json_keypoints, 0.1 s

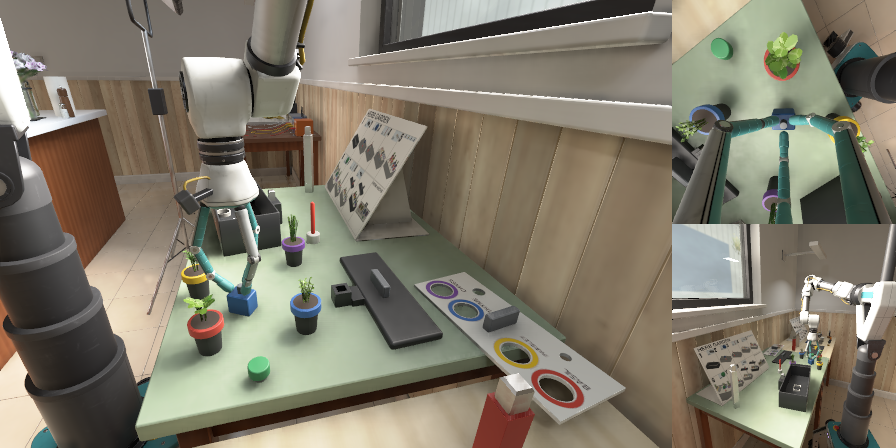R 273 -250 52, 0 0 -100, -13 99 -1, 19, tips 0 -15 200, 14 8 200, -14 8 200. Base. Camera 140 -704 362, 53 74 -41, 82 -58 1
{"arm": {"points": [273.2, -249.5, 172.0, 275.9, -269.3, 52.1, 271.0, -231.0, 51.9], "thumb": [0.0, -15.1, 200.0], "index": [13.8, 7.8, 200.0], "middle": [-14.0, 8.1, 200.0]}, "base": [0.0, 0.0, 0.000]}

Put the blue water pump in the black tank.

{"arm": {"points": [273.7, -250.1, 169.6, 276.4, -270.8, 49.6, 271.2, -229.8, 49.6], "thumb": [0.0, -18.4, 200.1], "index": [13.7, 7.7, 199.9], "middle": [-14.4, 8.4, 200.1]}, "base": [-0.1, 0.1, 0.000]}
